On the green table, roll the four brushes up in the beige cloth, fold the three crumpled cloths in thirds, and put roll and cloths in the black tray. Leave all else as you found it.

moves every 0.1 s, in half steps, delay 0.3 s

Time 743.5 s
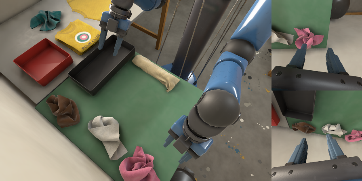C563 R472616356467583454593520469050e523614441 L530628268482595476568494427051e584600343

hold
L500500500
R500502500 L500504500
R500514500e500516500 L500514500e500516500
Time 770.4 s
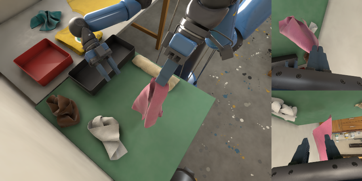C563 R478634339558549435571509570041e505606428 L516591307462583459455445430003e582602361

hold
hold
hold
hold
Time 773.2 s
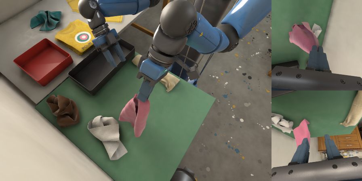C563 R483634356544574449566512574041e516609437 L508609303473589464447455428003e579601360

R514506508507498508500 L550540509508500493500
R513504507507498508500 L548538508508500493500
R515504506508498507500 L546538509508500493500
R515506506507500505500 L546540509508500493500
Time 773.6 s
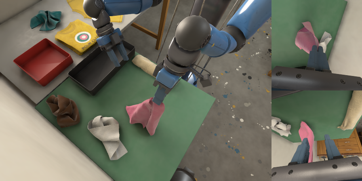C563 R485635358541578453565511575041e517609438 L519617305477592470445462426003e586604363

R516508505507500505500 L546540509508500493500
R516508505508498507500 L545538507506500494500
R517506502507498508500 L543538508507500496500
R517506502506498506500 L546540509509500495500
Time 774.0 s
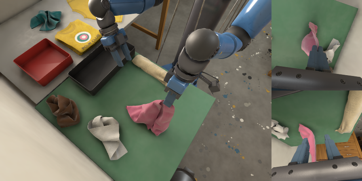C563 R488637359537582457564510576041e519609440 L529626307481595475443469424003e594607367

R517508502507498505500 L546540509508500493500
R514508501508500507500 L543540508506500494500
R513506500508500507500 L541540508506500494500
R515506499506498506500 L541538508506500494500
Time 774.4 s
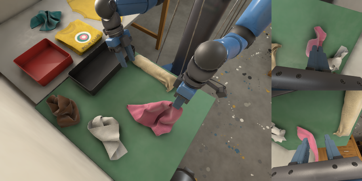C563 R492638360534586462563509577041e521610441 L539635309485597481442475422003e601608371

R515506499506498506500 L541538508506500494500
R513508500506500506500 L541540508506500494500
R512508498506500506500 L541540505505500497500
R514508497506500506500 L542544507505500497500
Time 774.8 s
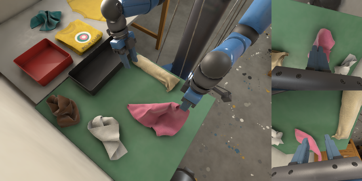C563 R495640360529590468562508578041e522610441 L548644311489598485442482421003e606609375

R513508495507500508500 L542546507506500494500
R513508495507500508500 L543544508506500494500
R513508495506500506500 L542544507506500494500
R513508495506498506500 L540544506506500494500
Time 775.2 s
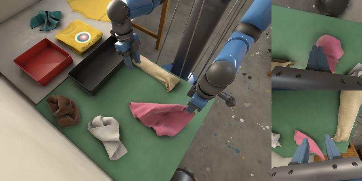C563 R498642359525593472561507579041e523610442 L557654312492599490441487420003e610610379

R513508495506500506500 L535540506504500495500
R511506496505500504500 L532534505504500498500
R510506497505500504500 L528530505504500498500
R506504499 L521524505503500496500
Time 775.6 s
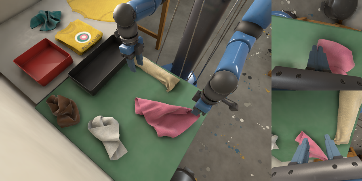C563 R501644358520595476560507579041e523610441 L566663313495600494441493420003e613610383

R504504500502500504500 L514518501
R502502499 L507508501502500499500
R502500499 L503502501
hold
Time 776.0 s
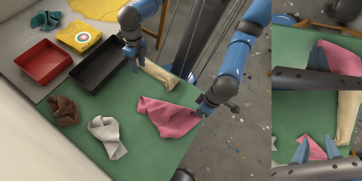C563 R503645357517596479561507579041e523610441 L572670314497600497440496420003e614610385

hold
R508500485503500501500
R517502468504500503505
R524502453506498506500
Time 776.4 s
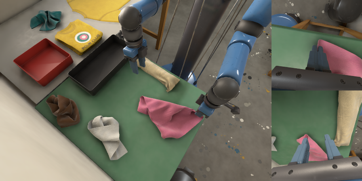C563 R503645357516596479560507579041e523610441 L573671314497600497440496420003e614610385

R529502441508498507510
R533504432510500506500
R534504429508500507506
R538502427509500509500
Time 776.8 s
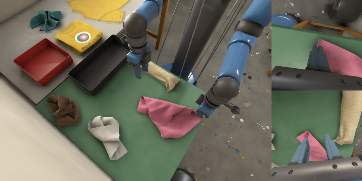C563 R508646347513598484560505580049e521609431 L572670314497600497440496420003e614610385

R538502427509500509505
R538502427508500507500
R535502431508500507503
R532502437508500507500
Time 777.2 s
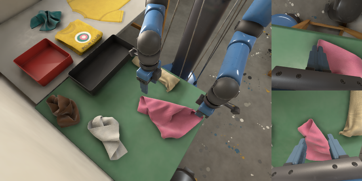C563 R515647333508599491559503580060e521606419 L572671314497600497440496420003e614610385

R527502444507500505500
R521502459505498504500
R514500472502500504500
R508500486501500502500
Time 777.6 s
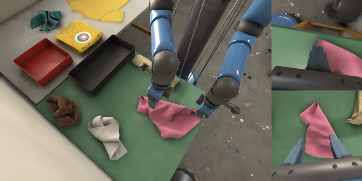C563 R523648319502600498559500580063e523598401 L573671314497600497440496420003e614610385

R503498496
hold
hold
R482492512497500495500 L495486498498500501500
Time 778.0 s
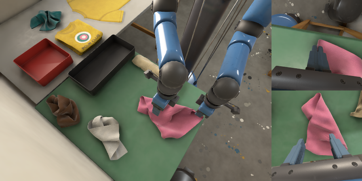C563 R525648313500600500559500581063e525593393 L573671314497600497440496420003e614610385

R464482526493500492500 L490472494495502503500
R450478538492502489500 L483460493493504504500
R443474542490500485497 L478452494491508505500
R442476543489500483500 L477448492491510505500
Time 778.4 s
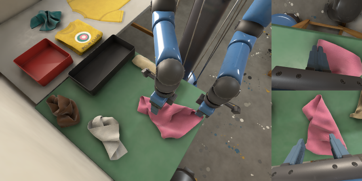C563 R523647315503600499559500581063e524594394 L572668314497600496440495420003e614610385

R446480539488500482500 L476448490491510505500
R454486532486500483500 L474446489491512505500
R458492527486500483497 L472446490490516503500
R460494522487500480500 L471444493490522503500
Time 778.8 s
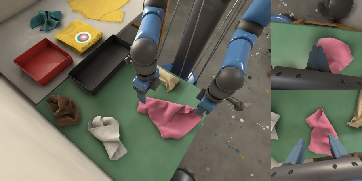C563 R511641324514598490559500581060e518600405 L567658312493599490436488424003e614610385

R459492518487500480497 L468442495488526502500
R458494516484500479500 L465440494485528501500
R460496515484500479497 L463440495485532501500
R464496513484500479500 L464440497487534500500
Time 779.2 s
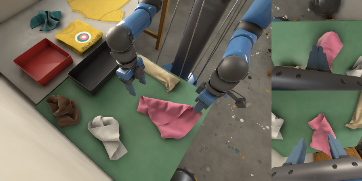C563 R501639330528594479559500581054e513603413 L561646310488598484426480435003e613610383

R466496509484500479500 L465442494486532499500
R471498509487500480500 L466444496486532499500
R474498507488500482497 L465444499484530500500
R476500506487500484500 L463442499484530500500
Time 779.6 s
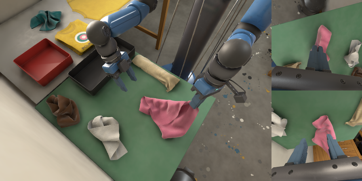C563 R493638333543585468559500581051e509604418 L553632309483596476413474457003e610610379

R478500505486500483500 L462442500484530500500
R478500505488500482500 L460440501482532501500
R478502505488500482500 L458438502481532499500
R481502503488500482500 L458440502481532499500
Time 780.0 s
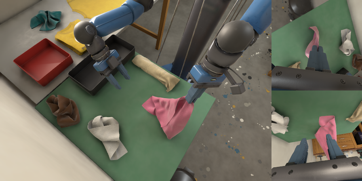C563 R487638334554574460559500581048e505604419 L545620309477592469406471482003e606609375

R481502503487500484497 L458440502481532499500
R481502503488500486500 L461444503482528501500
R485502501490500485500 L463448504482526501500
R488502502491500487500 L466454505484524500500
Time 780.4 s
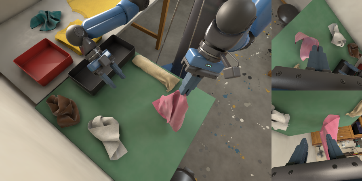C563 R482638335564561454559500581048e501603420 L536606309470588463405471510003e599608371

R489500501493502490500 L472460504486520499500
R494500501495502491500 L480470504488516500500
R496502500497500495500 L484478504491510500500
L492488502496506500500
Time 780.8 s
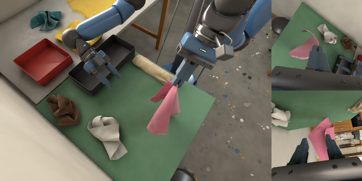C563 R478639335570550448559500580045e496601419 L527595310462582458409475533003e592606366

hold
hold
R501498502499500498500
hold
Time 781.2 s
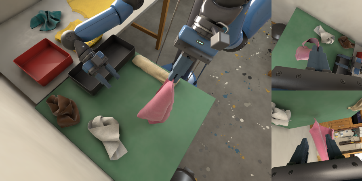C563 R478639335571547448559500580045e495600419 L525592311460581457411477539003e590606366

R500500500
hold
hold
hold
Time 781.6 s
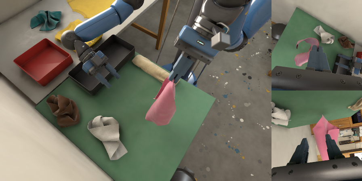C563 R478639336571546448559499580045e495600419 L525592310460581457411476539003e590606366

hold
hold
hold
hold
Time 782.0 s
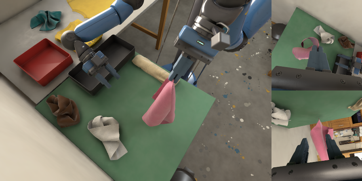C563 R478639335571546448559499580045e495600419 L525592310460581457411476539003e590606366

hold
hold
hold
hold
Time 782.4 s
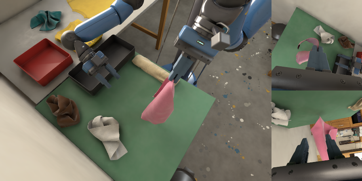C563 R478639335571547448559499580045e495600419 L525592310460581457411476539003e590606366

hold
hold
hold
hold
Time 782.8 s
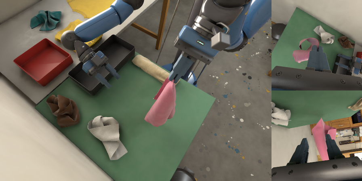C563 R478639335571547448559499580045e495600419 L525592310460581457411476539003e590606366

hold
hold
hold
hold
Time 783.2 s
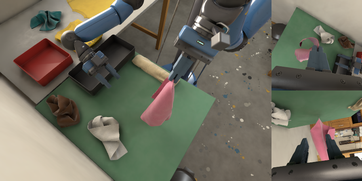C563 R478639335571547448559499580045e495600419 L525592310460581457411476539003e590606366

hold
hold
hold
hold
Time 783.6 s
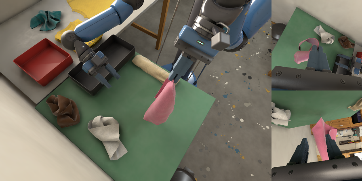C563 R478639335571547448559499580045e495600419 L525592310460581457411476539003e590606366

hold
hold
hold
hold
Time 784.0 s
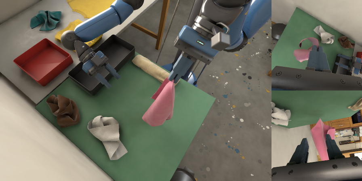C563 R478639335571547448559499580045e495600419 L525592310460581457411476539003e590606366

hold
hold
hold
hold
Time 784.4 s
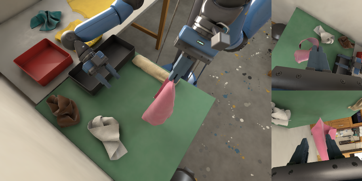C563 R478639335571547448559499580045e495600419 L525592310460581457411476539003e590606366

hold
hold
hold
hold
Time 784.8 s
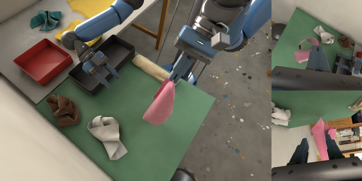C563 R478639335571547448559499580045e495600419 L525592310460581457411476539003e590606366

hold
hold
hold
hold
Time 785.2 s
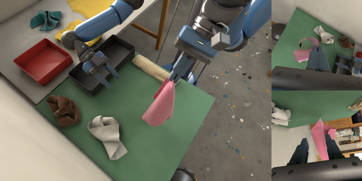C563 R478639335571547448559499580045e495600419 L525592310460581457411476539003e590606366

hold
hold
hold
hold
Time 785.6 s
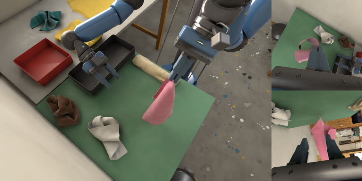C563 R478639335571547448559499580045e495600419 L525592310460581457411476539003e590606366

hold
hold
hold
hold
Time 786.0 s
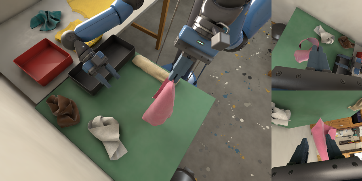C563 R478639335571547448559499580045e495600419 L525592310460581457411476539003e590606366

hold
hold
hold
hold
